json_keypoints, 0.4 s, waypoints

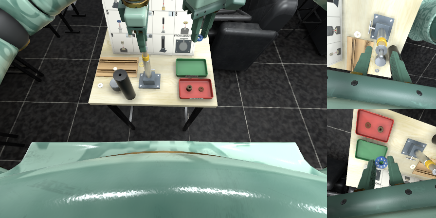R 470 -103 1045, -1 -1 -100, -47 88 0, 24. L 485 65 1003, 0 0 -100, -100 2 0, 37. Base. Head 0 69. Camera 133 0 1320, 36 0 -93, 0 -100 0
{"right": {"points": [470.7, -102.5, 1165.0, 480.2, -122.6, 1045.1, 459.5, -84.3, 1044.9]}, "left": {"points": [485.0, 64.8, 1123.3, 457.1, 66.0, 1003.2, 513.7, 64.8, 1003.4]}, "base": [0.0, 0.0, 0.000], "head": [0.001, 1.198]}

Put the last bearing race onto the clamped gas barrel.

{"right": {"points": [470.8, -101.9, 1164.6, 479.3, -120.5, 1044.8, 460.8, -86.1, 1044.5]}, "left": {"points": [484.7, 79.2, 1147.0, 455.8, 80.9, 1027.2, 512.4, 79.3, 1026.9]}, "base": [-0.2, 0.2, 0.000], "head": [0.001, 1.189]}
